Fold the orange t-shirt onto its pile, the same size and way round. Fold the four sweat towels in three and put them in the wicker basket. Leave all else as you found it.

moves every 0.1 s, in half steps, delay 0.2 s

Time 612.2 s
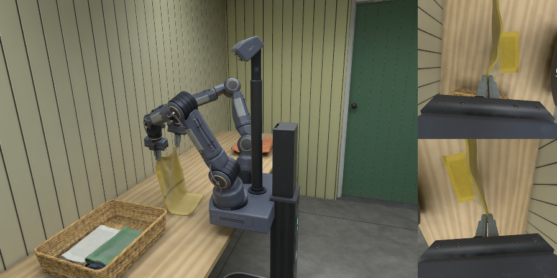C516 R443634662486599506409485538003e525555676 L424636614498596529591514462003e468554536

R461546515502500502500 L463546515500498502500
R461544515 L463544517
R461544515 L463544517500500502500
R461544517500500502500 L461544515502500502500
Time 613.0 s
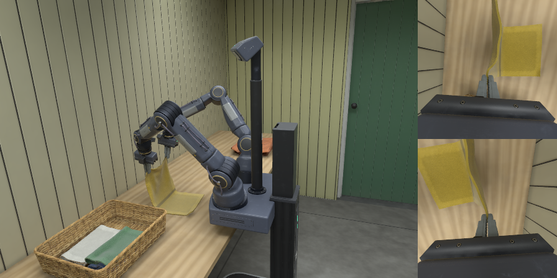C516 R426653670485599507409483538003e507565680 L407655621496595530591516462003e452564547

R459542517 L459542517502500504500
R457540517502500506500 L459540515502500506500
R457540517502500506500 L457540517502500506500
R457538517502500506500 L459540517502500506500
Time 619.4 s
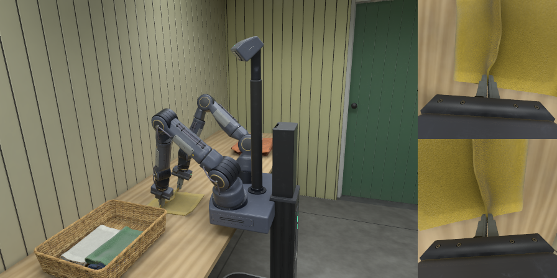C516 R442700665476597509409474532003e491574674 L423700616485593533591526468003e446574568

R504498498500500500511 L504498498
R506498496 L506498498
R508498495500500500516 L508498495500500500519
R510498495 L510498497
R510498495500500500509 L510498497502500500508
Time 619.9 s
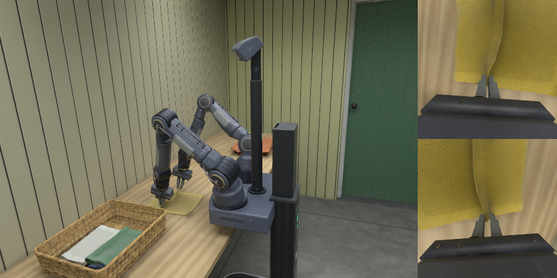C516 R442700665476597509409474532014e491574673 L423700616485593533591526467011e446574568

R510498495 L510498497
R512496495 L512496495500498500500
R527488488498502496500 L529488490494498496500
R547480482495502490505 L551480482487498493506
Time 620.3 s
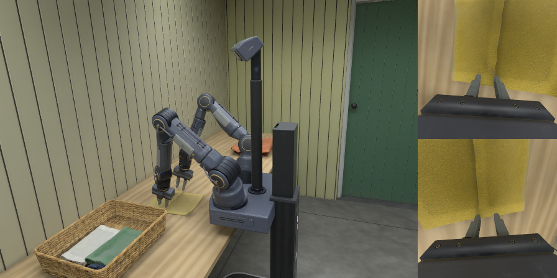C516 R444700664476597509409474532030e491573672 L425700616485593533591526468030e446573568

R559472478495500488500 L562472477483498491500
R559468478497498488506 L563468479483498493505
R559470478497500488500 L561468479482498495500
R557476478495500488500 L561474479482498495500
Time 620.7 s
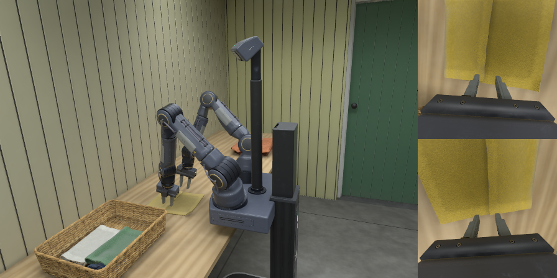C516 R451696661481598507408480533035e496570674 L433697613489596526592520468036e453568570

R556490476495500488500 L563486479482498495500
R556502476497500490500 L562500477484498495500
R558514476497500492500 L562514477484498495500
R557520478497498492500 L561522477486496495500
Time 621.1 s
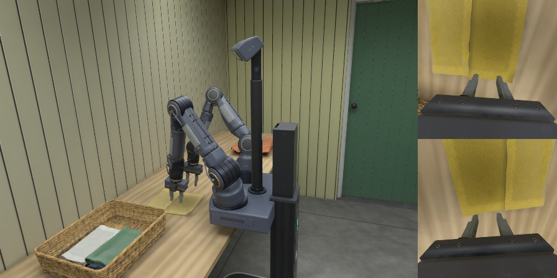C516 R463691656489599504407488533041e502565676 L445692608492599514593513467041e464561574

R545520483498498494500 L549522484490498497500
R533518486498500496500 L535518487492498499500
R517510491500500498500 L520510493496500498500
R508504495
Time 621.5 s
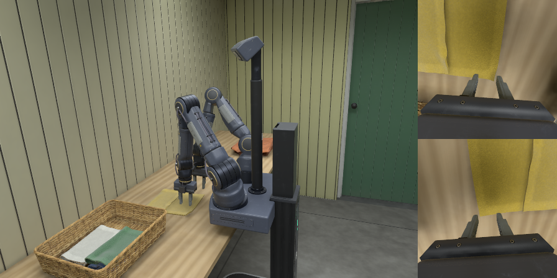C516 R474695652494600502406494533041e501565673 L457695604494600504594507468041e470561583

hold
hold
R502510498 L502510498
R502522498500498500500 L502522496500502500500
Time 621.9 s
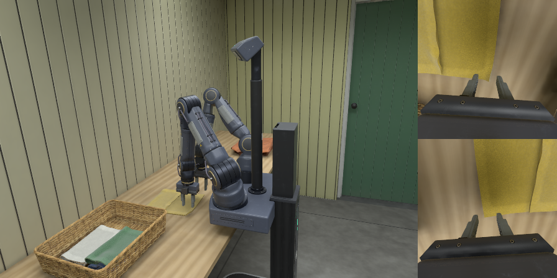C516 R476697651495600502406495533041e499565672 L459697604495600502594505468041e471562585

R502530498 L502530496
R502528500500496500500 L502528496500502500500
R502526498 L504526496500504500500
R502522498500498500500 L502522496
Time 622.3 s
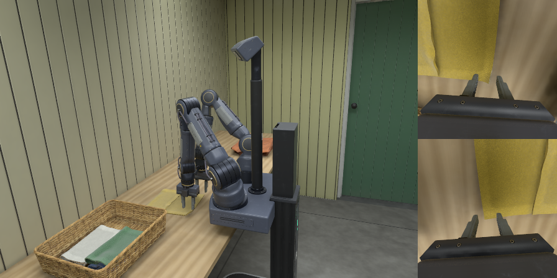C516 R476701651495600502405495532041e495568669 L459701603495600502594505467041e470565589

R504514498 L502512496
hold
hold
L502500498
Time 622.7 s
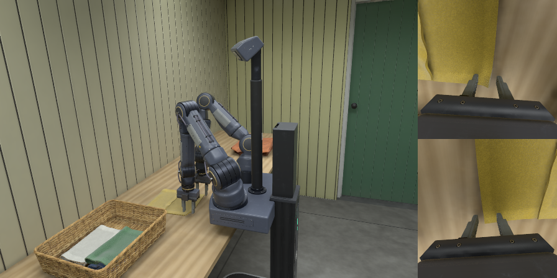C516 R476705651495600501405495530041e490571666 L460705603495600502594505465041e468569593

hold
R500500500
R500502500 L502502500
R502504498 L502504500
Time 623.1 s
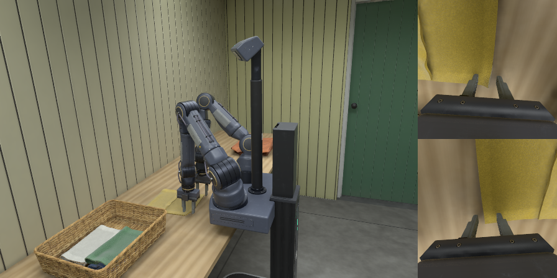C516 R476705651495600502405495530041e490571666 L460705603495600502594505465041e468569593

R502504498 L500504500
R502504498 L500504498
R502504500
R502504500 L502504498
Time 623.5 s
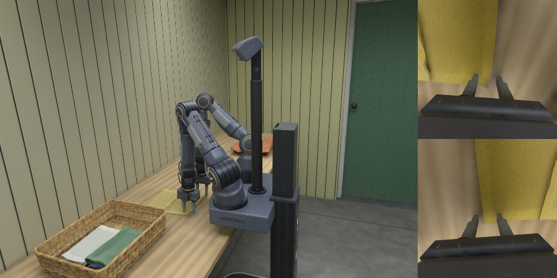C516 R476706651495600501405495530041e489571665 L460706603495600502594505465041e468570593

R500504500 L502504500
R500504498 L502504500
R502504498 L500502500
L500502498
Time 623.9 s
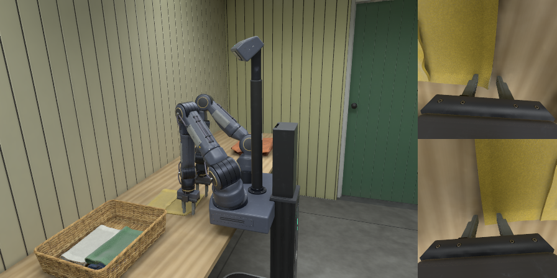C516 R476707651495600501405495530041e488572665 L460707603495600502594505465041e468571594

R502504498500500500495 L500504498500500500495
R498504500 L500504500
R496504500500500500488 L496502500500500500489
R496504500 L494500500
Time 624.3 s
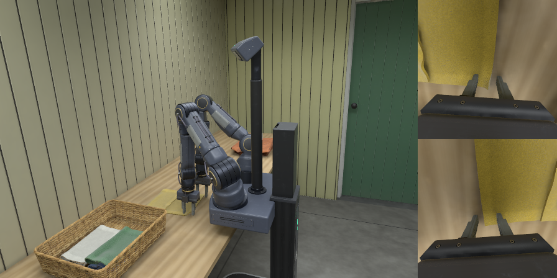C516 R476708651495600502405495530042e487573664 L459708603495600502594505465041e468571595

R496502500500500498493 L494502500498500500493
R494502500 L494502502
R496504502500500500493 L494502502500500500493
R494504502500500500500 L492502503
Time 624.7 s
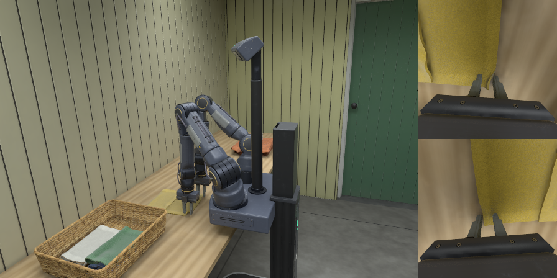C516 R475708651495600502405495531024e487573665 L458708603495600502593505465024e467571595

R494502502500500500490 L494502500500500500492
R488502503500500500491 L490502503500500500492
R486502503500500500494 L488502503500500500495
R490504503500500500494 L490502501500500500495
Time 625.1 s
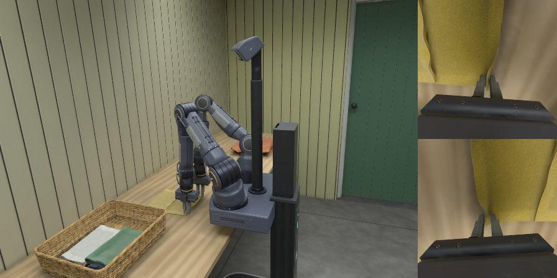C516 R474708652495600502405495530013e487573666 L457708604495600502593506465010e466572594

R496502502500500500494 L496502500
hold
hold
R502504500500500500495 L500504498500498500490
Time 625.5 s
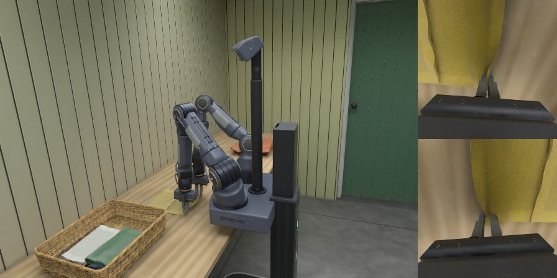C516 R472708652495600501405495530013e488574668 L455708604495600502593506464004e465572593

hold
L500502498
R502502500
R502502500500500498490
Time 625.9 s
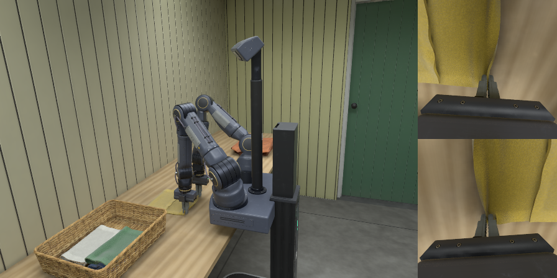C516 R471707652495600501405495530004e488574668 L455708604495600502593506465003e465572593

hold
hold
hold
R502498500 L500498498
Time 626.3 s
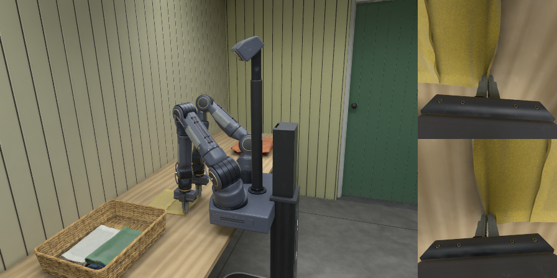C516 R471707652495600501405495530004e488574669 L455708604495600502593506465003e465572593

R500494500 L498492498500500498500
R498486502500502498500 L496486498
R496480500 L496478498498500498500
R494472502500502496500 L494472500498500496500
R492470503500502496500 L490468501
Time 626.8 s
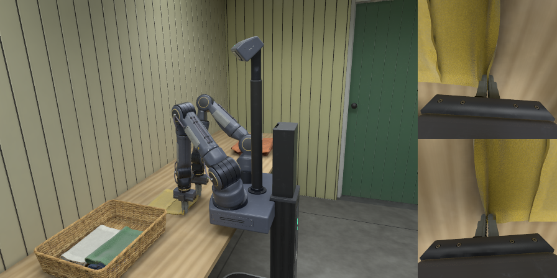C516 R471706652496600501405496531004e490573671 L455706604496600502594505465003e464571591

R486466503500504494500 L486464503498500496500
R486466503500504494500 L484464503498500494500
R482466505500502494500 L482466503498500494500
R482470505498500494500 L480470505498500494500
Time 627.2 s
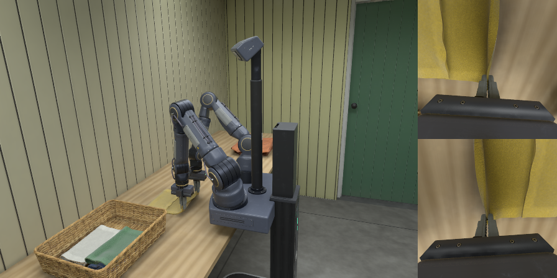C516 R469700653499600501405499532004e495572677 L453700605498600501594502465003e463566583

R479470508498500494500 L478470506498500494500
R477468508498500494500 L477470508498500494500
R473468508500500494500 L473472508498500494500
R471470510500502494500 L471474510498500494500
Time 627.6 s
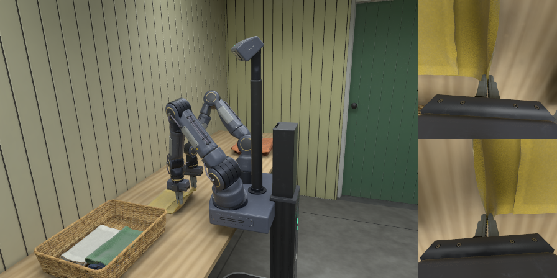C516 R465694654503600499406503533004e500571681 L448693607502600499594497465003e460564575

R469472510498502494500 L467476510498500494500
R469474510497500492500 L465476511497500492500
R469478512497500492500 L465480513497500492500
R469482510498500494500 L465484513498500494500
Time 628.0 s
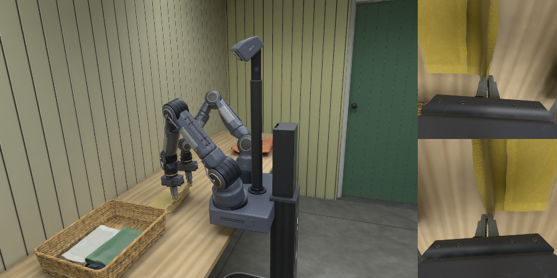C516 R458687656507600498406508534004e501571683 L442688609507600497593493465003e457564571

R469488512498500494500 L465486513498500494500
R471494510500500494500 L465490511498500494500
R469500510497500492500 L465496511497500492500
R469506510497500492500 L465502511497500492500
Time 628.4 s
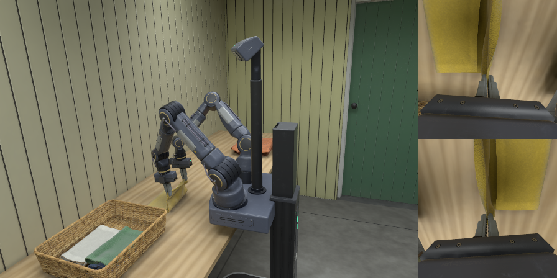C516 R452684659512599496407513534004e499574684 L434684612512599496593487465003e453567569

R469512512497500490500 L465506511497500490500
R469514510497500490500 L467510510495500490500
R469518510497500492500 L467514510495500490500
R469520510497500492500 L467518510495500490500
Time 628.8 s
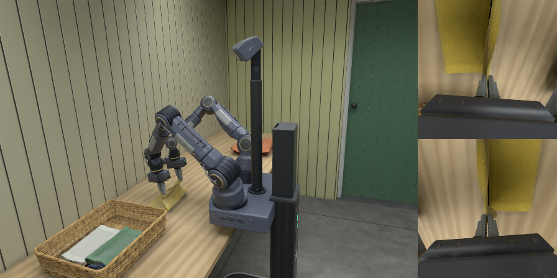C516 R445685662518598494408519533004e493580685 L426684614518598494592481465003e448573571

R471522510497500492500 L469518510497500490500
R471522510497500490500 L469520508497500490500
R471522510497500492500 L471522508497500492500
R473522510497500492500 L475524508497500492500
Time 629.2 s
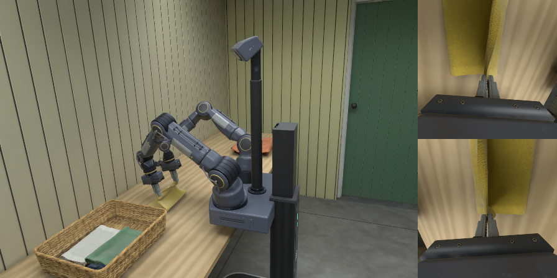C516 R438689664524597491409526533004e487588685 L419688617525596491590473466003e442581574

R477522510500500494500 L479524508498500494500
R479522508500500494500 L480524505498500494500
R482520505500500494500 L482524503498500496500
R484518505498500494500 L484524503498500496500
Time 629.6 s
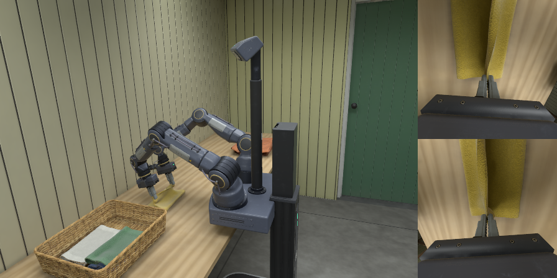C516 R432694666530595490411532532004e480597683 L413693619531595489588467466003e438591578

R486516505 L488522503498500496500
R488516505500500498500 L492518503
R492514505500500496500 L494516500498500498500
R494510502 L494512500
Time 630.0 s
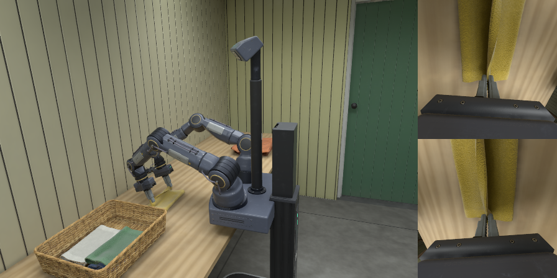C516 R428698667533594488412535532004e476604681 L410698620534593487587464467003e435599580

R496508502 L496510500500500498500
R498504502 L498508498
R500502500500500498500 L500504498
hold
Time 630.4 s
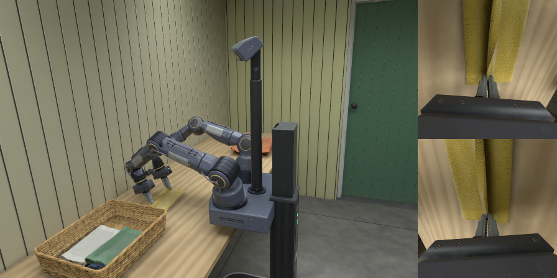C516 R426701668535593488413537532004e474608680 L408701621535593487587463467003e434603581

hold
hold
R500498500500500500510 L500498498498500500510
L498498500
R498498502 L496498500
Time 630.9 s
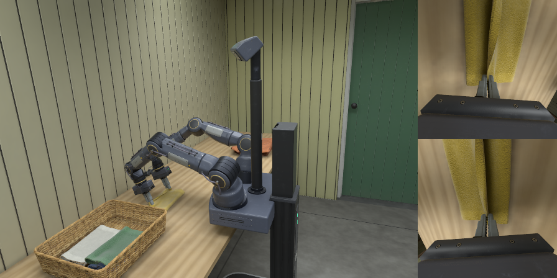C516 R426702668536593488413538532004e474609680 L408702621535593487587463467003e434604582

R496496502500500500514 L494498500500500500519
R496496500 L494498502
R496498498500500502509 L494498502500498500508
R496498500 L494498502
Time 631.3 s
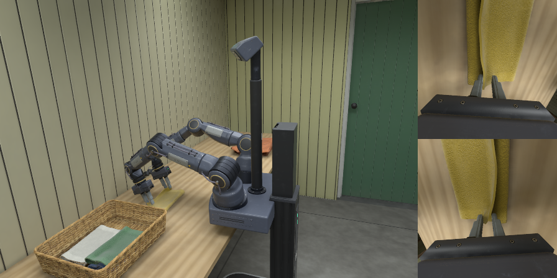C516 R425701669536593488413538532021e474610680 L407701621535593486587462468022e434605582

R494498502500500502500 L492498503
R480494507503500508500 L479496508503500508500
R469492510505500516500 L467492512505500516500
R469486510507500520500 L469486512507500520500
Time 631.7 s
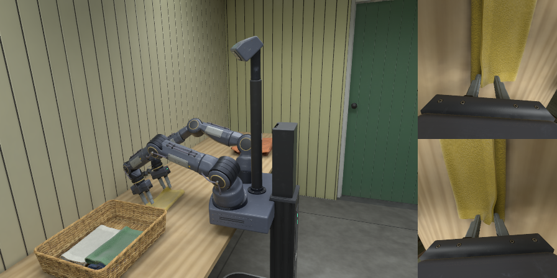C516 R424701669535593488413537532030e473610679 L405701622535593487587462469030e434607583

R478480506507500520506 L480480507507500520506
R490468503507500520500 L494468502508500521500
R502462496507500520512 L508460499507500520512
R510458493507500520500 L518456499507500520500
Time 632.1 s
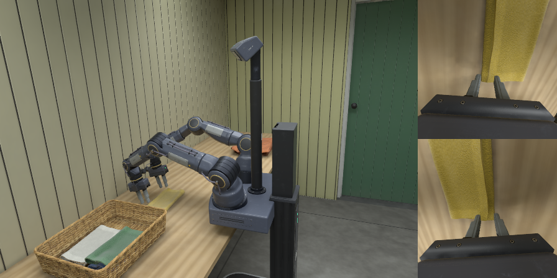C516 R417699671523597492409525533030e474607679 L399699624524597491591474467030e435603582

R515462489505500520503 L524464496507500520504
R525474486505500518500 L532474494505502518500
R535484483505500516504e535454509 L541484489505500516504
R546492477505500516500e537454507 L551490486505500516500
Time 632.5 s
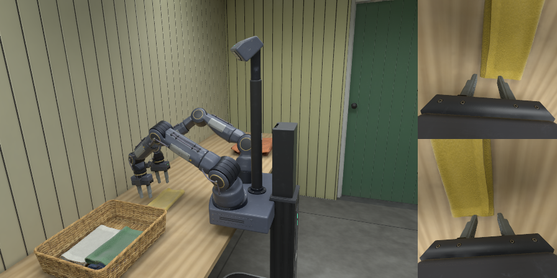C516 R418691670510599497406510534045e481594681 L402691624510599496594489466046e440588579

R556494474505500516503 L557492482507500516500
R558496472505500514500 L559496482505500514500
R554498474505500512500 L557500480505500512500
R552508476503500510500 L555508482503500510500
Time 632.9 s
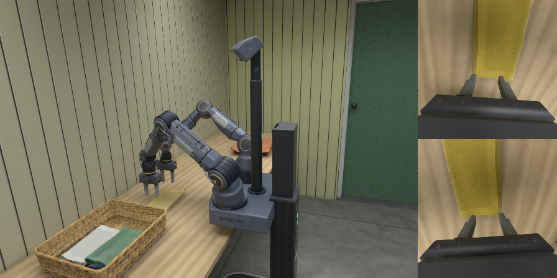C516 R427689666498600501406498534052e489583682 L411689621498600500594502466050e447576576

R550516476503500510500 L551516482503500510503
R543522481503500508500 L543522485503500508500
R533524484502500506500 L537522487502500506500
R525520488 L527520488
